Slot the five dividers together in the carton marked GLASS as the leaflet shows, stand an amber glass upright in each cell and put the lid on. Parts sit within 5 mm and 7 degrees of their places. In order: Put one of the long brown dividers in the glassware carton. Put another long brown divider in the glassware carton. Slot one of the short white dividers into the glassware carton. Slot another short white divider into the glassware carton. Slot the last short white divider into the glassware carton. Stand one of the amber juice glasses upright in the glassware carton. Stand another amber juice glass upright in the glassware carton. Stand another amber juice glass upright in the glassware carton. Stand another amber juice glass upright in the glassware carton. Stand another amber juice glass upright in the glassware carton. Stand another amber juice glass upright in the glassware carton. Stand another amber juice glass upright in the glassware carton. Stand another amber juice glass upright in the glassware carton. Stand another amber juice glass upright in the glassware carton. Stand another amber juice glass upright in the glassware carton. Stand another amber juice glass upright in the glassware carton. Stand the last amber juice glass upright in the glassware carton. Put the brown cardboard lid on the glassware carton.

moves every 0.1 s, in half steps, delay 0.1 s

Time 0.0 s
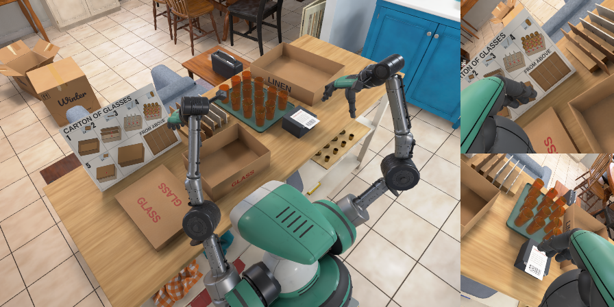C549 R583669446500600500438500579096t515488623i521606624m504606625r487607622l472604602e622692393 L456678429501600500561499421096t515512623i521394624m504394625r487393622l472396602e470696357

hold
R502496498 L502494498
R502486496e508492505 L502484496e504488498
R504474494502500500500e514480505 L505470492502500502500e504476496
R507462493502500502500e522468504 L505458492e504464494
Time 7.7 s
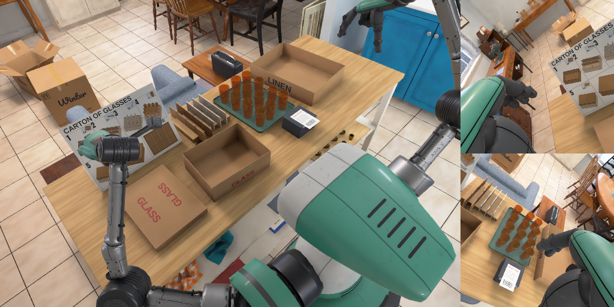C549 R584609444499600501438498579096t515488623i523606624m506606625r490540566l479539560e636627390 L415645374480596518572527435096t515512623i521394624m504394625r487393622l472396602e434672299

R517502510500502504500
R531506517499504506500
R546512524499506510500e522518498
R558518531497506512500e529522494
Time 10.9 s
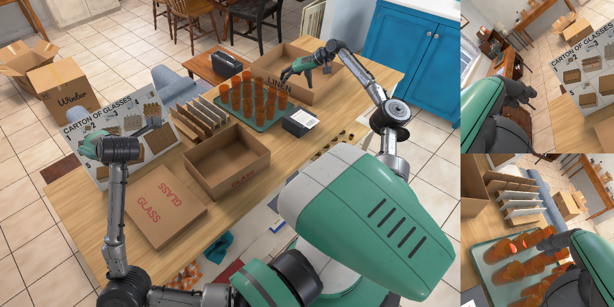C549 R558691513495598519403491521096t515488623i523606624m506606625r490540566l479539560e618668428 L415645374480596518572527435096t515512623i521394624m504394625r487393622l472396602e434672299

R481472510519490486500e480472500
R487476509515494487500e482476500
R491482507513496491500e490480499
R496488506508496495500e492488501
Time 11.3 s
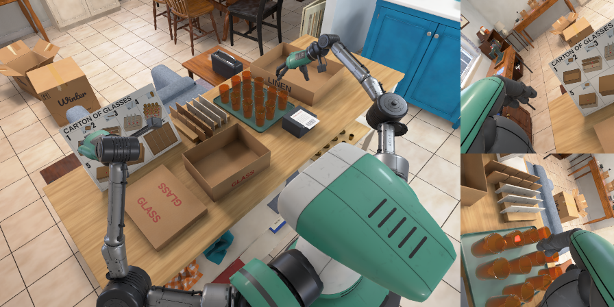C549 R555686515503595531401499514096t515488623i523606624m506606625r490540566l479539560e614662429 L415645374480596518572527435096t515512623i521394624m504394625r487393622l472396602e434672299

R498492502
hold
hold
R500528500t500503501i500494501m500497500
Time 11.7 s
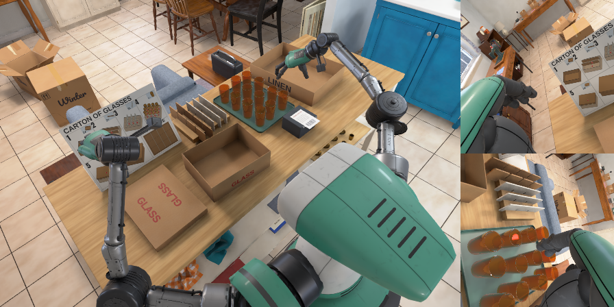C549 R554685516504594534401500512096t515488623i523606624m506606625r490540566l479539560e613660428 L415645374480596518572527435096t515512623i521394624m504394625r487393622l472396602e434672299

R500558500t500508501i500489501m500492500
R502586500500502498500t500512501i501486501m500488500
R502594500t500511500i501488500m500488500
R502600500t500511500i500489500m500488500
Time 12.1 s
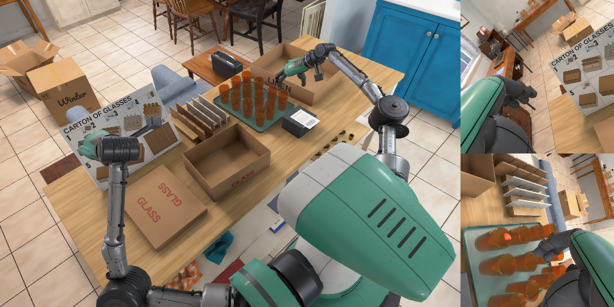C549 R554697516505594534401501513081t515498624i524592626m506596625r490540566l479539560e616665428 L415645374480596518572527435096t515512623i521394624m504394625r487393622l472396602e434672299

R502596498t500512500i500489500m500488500e520528496
R500582498t500514500i500488500m500488500e512520497
R500564498t500512500i500488500m500488500
R500536500t500510500i500488500m500488500
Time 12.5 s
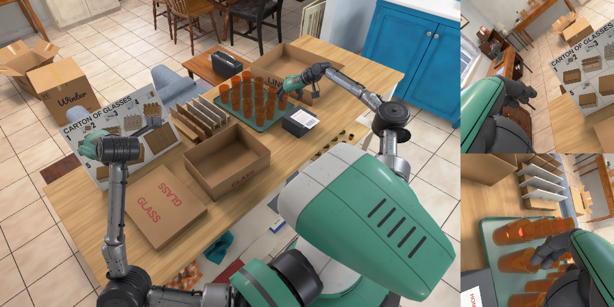C549 R555715516505594534401500513051t515513624i524577626m506581625r490540566l479539560e619670428 L415645374480596518572527435096t515512623i521394624m504394625r487393622l472396602e434672299

Rt500509500i500494500m500488500
R500500500t500509500i500494500m500493500
Rt500508500m500495500
Rt500503500m500497500
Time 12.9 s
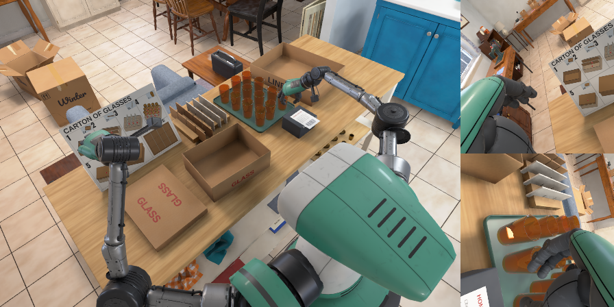C549 R555719516505594534401500513028t515524624i524567626m506568625r490540566l479539560e620672428 L415645374480596518572527435096t515512623i521394624m504394625r487393622l472396602e434672299

Ri500498500m500499500
Rt500507499i499496499m500496499r500500499l500500499 B500498502
Rt500502499i500499499m500499499l501500500 B500494510
Rt500501500i500501500m501500500r499500500 B500487521
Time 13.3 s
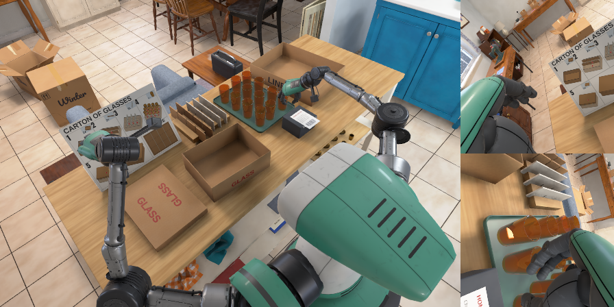C549 R554718516505594534401500513019t515530624i523563625m506565625r490540566l478539559e620672429 L415645374480596518572527436096t515512623i521394624m504394625r487393622l472396602e434672299

Rm500501501r500500501 B499480532
B499473542
B500467553
B501461562
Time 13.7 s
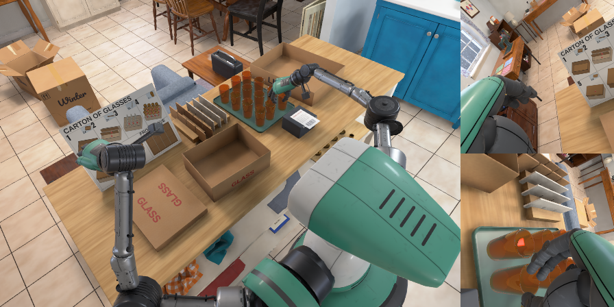C549 R542718520501594534400500503021t515529624i524565625m506565626r490540566l479539560e616672438 L417645365479596516578527443096t515512623i521394624m504394625r487393622l472396602e442672293

B501457570
B501453576
B501450581
B501447584
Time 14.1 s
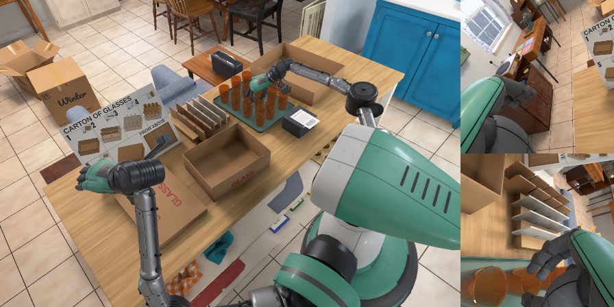C549 R515718525495594534401500483021t515529624i524565625m506565626r490540567l479539560e605672458 L424645348476596511588527460096t515512623i521394624m504394625r487393622l472396602e461672283

B502446586
B502446585
B501448584
B501450580
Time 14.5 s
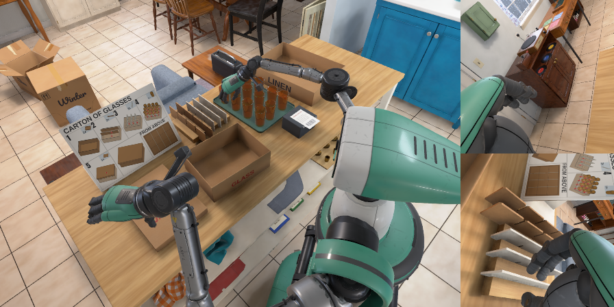C549 R483718524487594531408500460021t515529624i524565625m506565626r490540567l479539560e587672480 L437645331474596505595527482096t515512623i521394624m504394625r487393622l472396602e488672276

B501453576
B501457569
B500462562
B500467552
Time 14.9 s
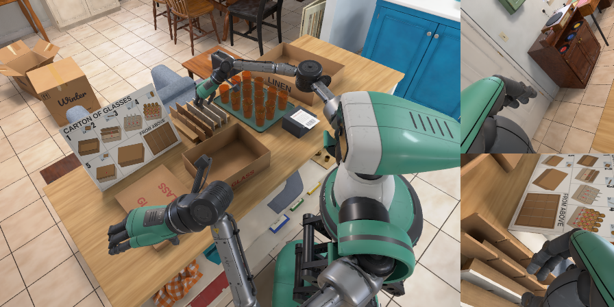C549 R456719516481594528418500442021t515529624i524565625m506565626r490540567l479539560e566672495 L451645318473596500596527502096t515512623i521394624m504394625r487393622l472396602e513672275

B500473542
B500480532
B499487521
hold
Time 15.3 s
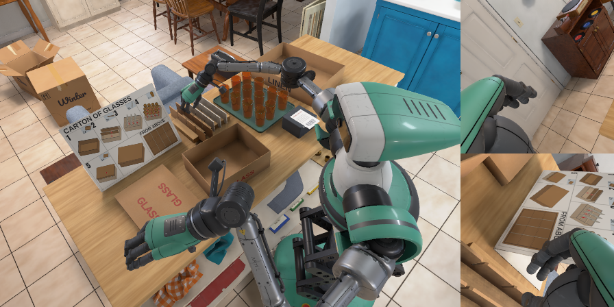C549 R442719510478594526425500433021t515529624i524565625m506565626r490540567l479539560e552672502 L459645312474596497596527512096t515512623i521394624m504394625r487393622l472396602e528672277

hold
hold
hold
hold
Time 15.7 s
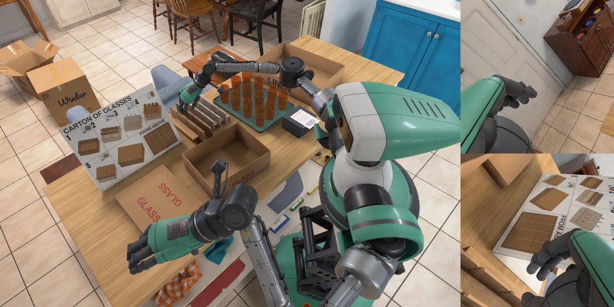C549 R442718509477594526426500433021t515529624i524565625m506565626r490540567l479539560e551672503 L460645311474596497595527513096t515512623i521394624m504394625r487393622l472396602e530672277

hold
hold
hold
hold
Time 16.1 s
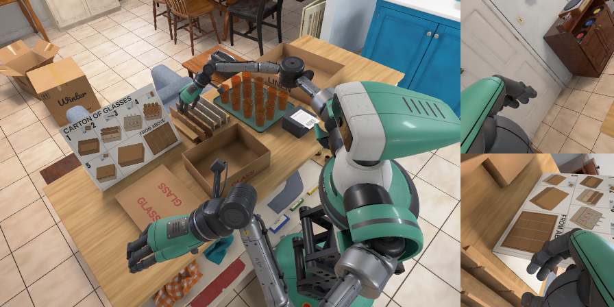C549 R442719510477594525426500433021t515529624i524565625m506565626r490540567l479539560e551672503 L460645312474596497595527513096t515512623i521394624m504394625r487393622l472396602e530672277

R496534496
R491568493500498500500
R491588493
R492582495t500503500i500497500m500497500
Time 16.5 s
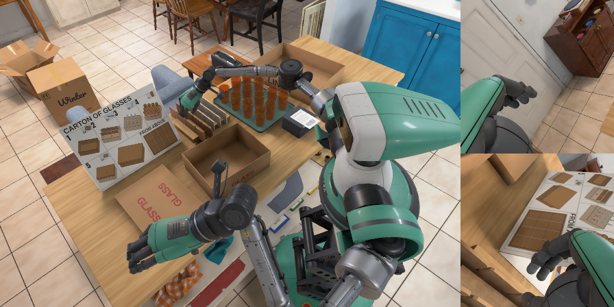C549 R441727509477594525427501432021t515529624i524565625m506565626r490540567l479539560e550674502 L460645311474596497595527513096t515512623i521394624m504394625r487393622l472396602e530672277

R498570498t500505500i500495500m500494500
R500552498t500505500i500495500
R500528500t500504500i500495500m500494500
Rt500504500i500495500m500494500
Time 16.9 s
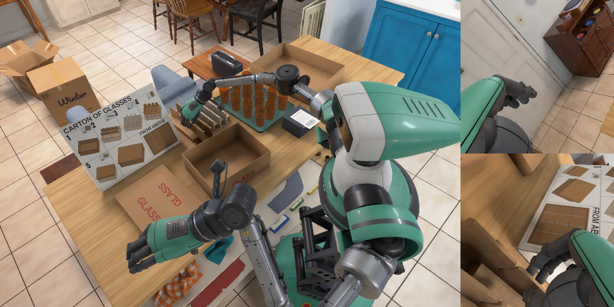C549 R440740508477594525427500432011t515533624i524560626m506560626r490540567l479539560e548680501 L460645312474596497596527513096t515512623i521394624m504394625r487393622l472396602e530672277

Rt500504500i500494500m500494500
Rt500504500i500494500m500494499
Rt500504500i500494499
Rt500504499i499498499r500500499
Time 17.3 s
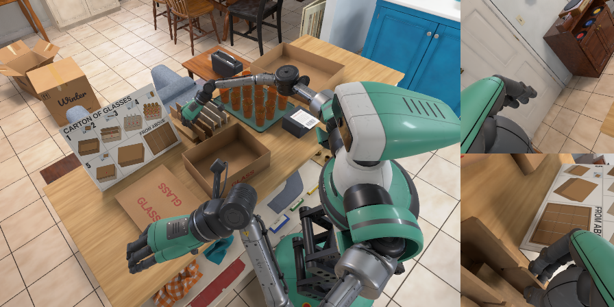C549 R440741508477594525427500432002t515537625i524554626m506553626r490540567l479539560e547680501 L460645311474596497595527513096t515512623i521394624m504394625r487393622l472396602e530672277

Rt501512496i499496498m500495497r500500497l500500498
R500490500t502519492i498493496m499492495
R500474500t502519492i498491496m499491495r500500497l500500497e502482500
R500452500t502519492i498490496m499489495r500500497
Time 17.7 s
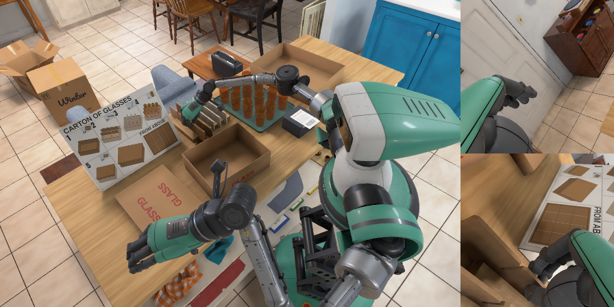C549 R440740508477594525427500432000t515539624i524553625m506553625r490540564l479539558e548680501 L460645312474596497596527513096t515512623i521394624m504394625r487393622l472396602e530672277

R500434500r500500497l501501498
R502418498r500500497l501501498
R500400498r500500497l500501498
R505402492500502500500
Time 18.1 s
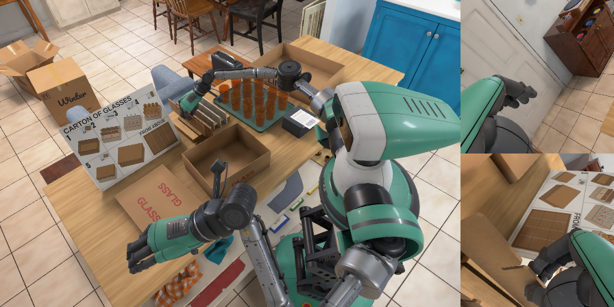C549 R440726508477594525427500432000t515539624i525553625m506553626r490540560l479540555e549675502 L460645312474596497596527513096t515512623i521394624m504394625r487393622l472396602e530672277

R510422481500508500500r500501497l500500498
R517448469500518500500
R521468462500530500500l500501498e533476513 Le500498500
R524482456500538500500
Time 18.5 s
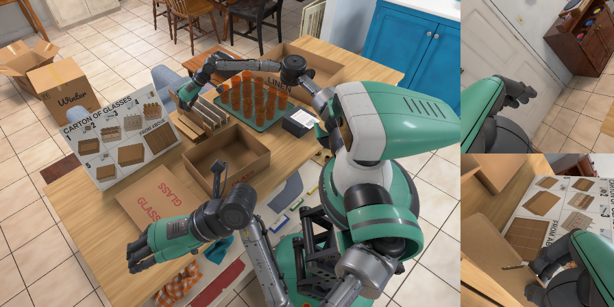C549 R442712504479594527421500439000t515539624i525553625m506553626r491541557l479540553e552670503 L460645311474596497596527513096t515512623i521394624m504394625r487393622l472396602e530672277

R527492448498540500500r499501499l500501499
R529498442498540500500
R531498442500540500500
R531498442500540500500r500502499l500500499
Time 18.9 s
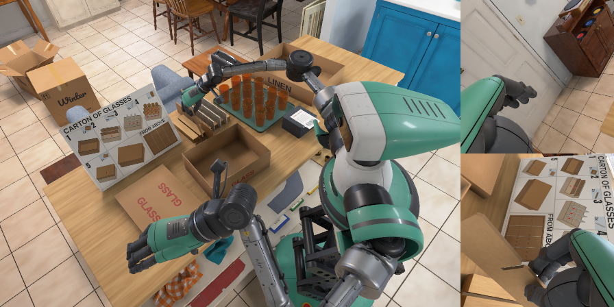C549 R448710494487594532407500462000t515539624i525553625m506553626r490542556l478542552e558667505 L460645311474596497596527513096t515512623i521394624m504394625r487393622l472396602e530672277

R531498442500542498500
R531498442500542498500
R529498442500542500500
R529498442500540500500e477476484
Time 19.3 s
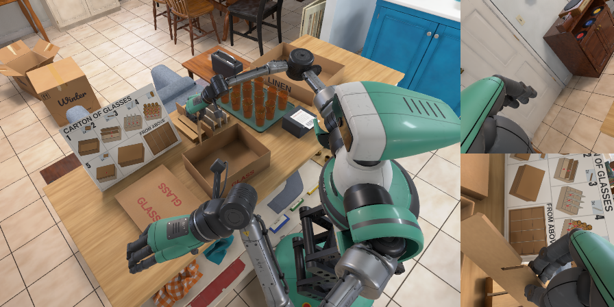C549 R455710482497594534400500490000t515539624i525553625m506553626r490543556l478542551e558665505 L460645311474596497596527513096t515512623i521394624m504394625r487393622l472396602e530672277

R529498442500540500500
R531498444500542498500
R531500444500542498500
R531498442500540498500
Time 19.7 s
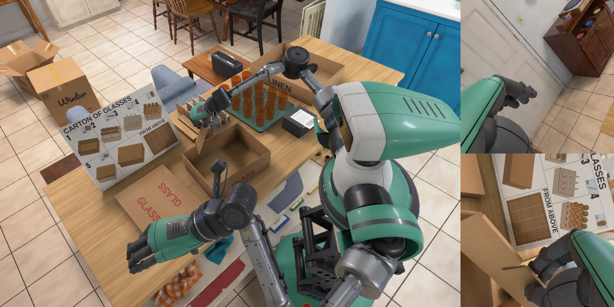C549 R461710471506594534402500519000t515539624i525553625m506553626r490543556l478542551e553661501 L460645311474596497596527513096t515512623i521394624m504394625r487393622l472396602e530672277

R531498442500540500500
R531498444500542500500e457474460
R531500444500542498500e457476458
R529498444500540498500e456480454
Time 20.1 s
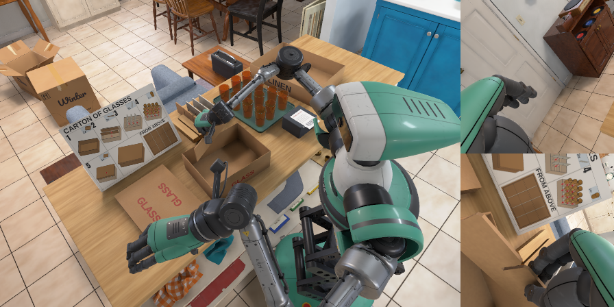C549 R468710460515594531411499546000t515539624i525553625m506553626r490543556l478542551e545657495 L460645312474596497595527513096t515512623i521394624m504394625r487393622l472396602e530672277

R529498444500540498500e458484454
R531498444500542498500e460484452
R531498444500542498500e464476449
R531500444500540500500e471464441
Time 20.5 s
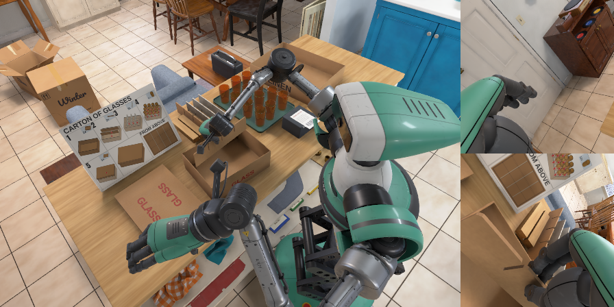C549 R475709448524594525428500569000t515539624i525553625m506553626r490543556l478542551e536653486 L460645312474596497596527513096t515512623i521394624m504394625r487393622l472396602e530672277

R531498446500540500500e477456438
R531498446500540498500e483454436
R531496446500540498500e483464438
R524498458500532500500e488478455
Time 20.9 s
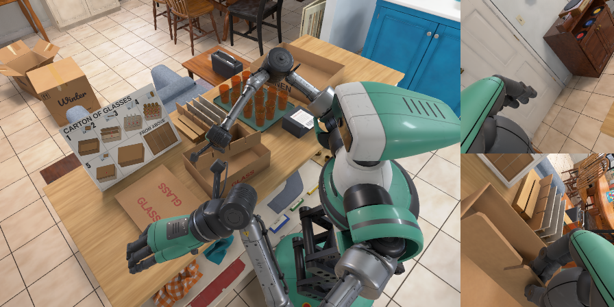C549 R481709437530594517450500586000t515539624i525553625m506553626r490543556l478542551e532645474 L460645311474596497595527513096t515512623i521394624m504394625r487393622l472396602e530672277

R512500479e494490477
hold
hold
hold
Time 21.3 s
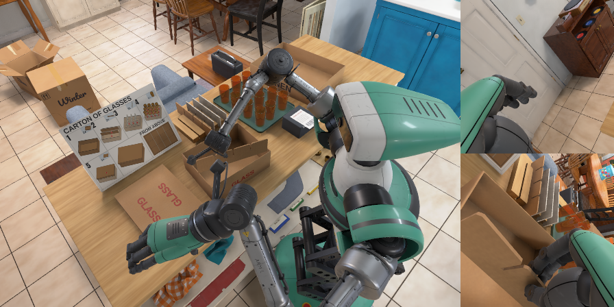C549 R483709433531594514459500591000t515539624i525553625m506553626r490543556l478542551e530642467 L460645311474596497595527513096t515512623i521394624m504394625r487393622l472396602e530672277

R494508526504498498500
R488518547508498499500
R485528557510496499500
R488532549508496499500
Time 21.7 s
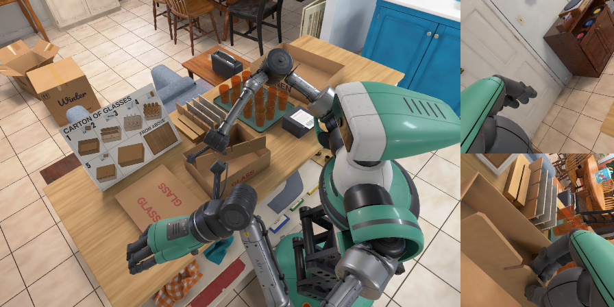C549 R482712439532593518458497591000t515539624i525553625m506553626r490543556l478542551e530643469 L460645311474596497595527513096t515512623i521394624m504394625r487393622l472396602e530672277

R493536530
R497536510502498500500
R502530496502488500500
R505520492502476500500t503519492m499489493e504496502
